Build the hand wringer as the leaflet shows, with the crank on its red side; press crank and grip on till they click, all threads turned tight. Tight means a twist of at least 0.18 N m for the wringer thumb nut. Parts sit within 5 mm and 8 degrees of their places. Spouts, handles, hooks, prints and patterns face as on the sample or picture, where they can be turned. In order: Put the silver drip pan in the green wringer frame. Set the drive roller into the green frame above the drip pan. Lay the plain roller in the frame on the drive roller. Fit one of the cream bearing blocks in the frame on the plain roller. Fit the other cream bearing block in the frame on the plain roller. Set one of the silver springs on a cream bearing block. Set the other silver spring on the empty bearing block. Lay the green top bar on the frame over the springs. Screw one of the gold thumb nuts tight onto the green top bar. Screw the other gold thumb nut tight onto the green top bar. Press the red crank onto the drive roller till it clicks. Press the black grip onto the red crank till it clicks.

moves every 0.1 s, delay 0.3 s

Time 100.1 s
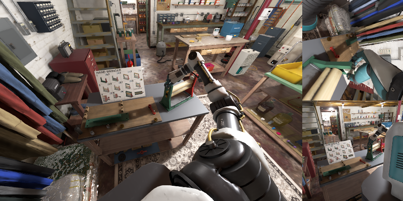C545 R535609397471587540418499442030t515524624i524569625m506569625r490543556l478542551e581581318 E465543

hold
hold
hold
hold
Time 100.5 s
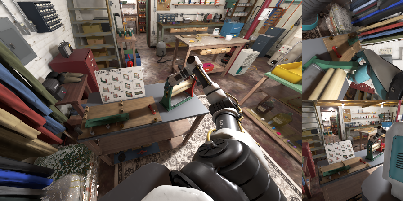C545 R535614397471587540419499442030t515524624i524569625m506569625r490543556l478542551e580583317 E465543

Rt500511498i499495499m500495499
Rt500501500i500500501m500499500
Rt500498500i500502500m500502500
R499502500t500496500i500504500m500504500
R499502500t500494500i500507500m500508500r500499502l500499501
Rr500498504l500498505
Rt500497500i500503500r500499503l500499504
Rm500501500r500497504l500499503
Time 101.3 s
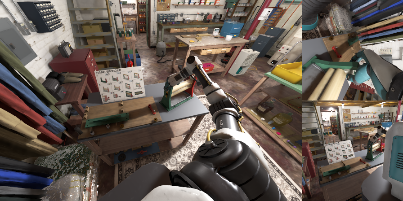C545 R535614397471587540419499442035t515521624i524571625m506571626r490543556l478542551e580583317 E465543

R499496499r500498504l501499504
R499488500l501499504
R499479500r500500502l501500504
R498471500r500500502l500500502
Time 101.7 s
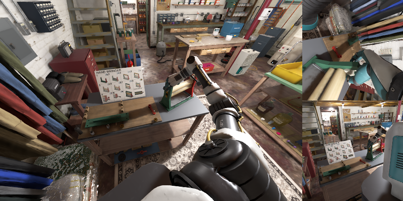C545 R535614397471587540419499442046t515516624i524577625m506578626r490541560l478540555e580583317 E465543

R498470499
R498475499r500501501
R499485499r500501501
hold
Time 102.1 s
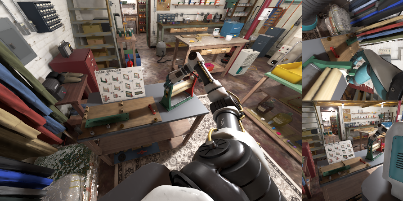C545 R535607397471587540419499442046t515516624i524577625m506578626r490539564l479539559e581580318 E465543

R499499500
hold
hold
Ri500501500
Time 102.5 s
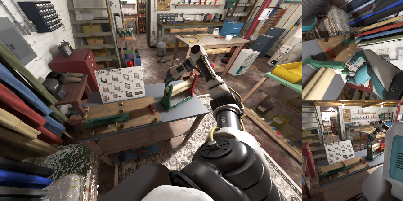C545 R535599397471587540419499442046t515516624i524577625m506578626r490540566l479539560e580578319 E465543

Rt500497500i499505501m500495498
Rt500489501i497514502m499479487
Rt500479500i495522500m499472471
Rt500476498i494522497m500474458
Ri494514497m501487465
Rm501495483
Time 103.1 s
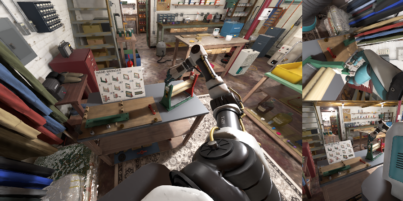C545 R535599397471587540419499442049t515512625i523583627m506569622r490540566l479539560e580578319 E465543

Rm500499493
Rm500500496
Rt500499500
hold
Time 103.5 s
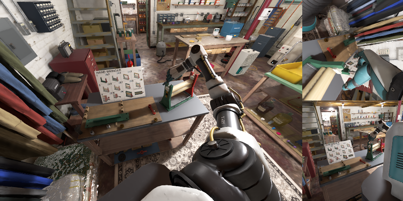C545 R535599397471587540419499442070t515489623i516605624m506543578r490540566l479539560e580578319 E465543

hold
hold
R496494494500498497500t500506502i500490502
R493487488500497494500t500512502i500483502
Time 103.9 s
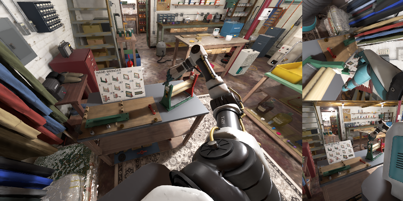C545 R535599397471587540419499442072t515488623i515606624m506543574r490540566l479539560e580578319 E465543

R485482477500494491500t500511501i500485501
R477484469499491490500t500511500i500489500
R465496467498488493500t500509500i500489500
R457509471496488497500t500510500i500489500
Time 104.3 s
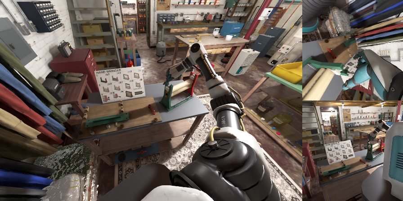C545 R535598395472587540420501441066t515491624i515599625m506543574r490540566l479539560e580577319 E465543

R451520476496490501500t500511500i500489500
R450523480496492502500t500509500i500489500
R450524482496494503500t500509500i500494500
R449523482497496504500t500509500i500496500
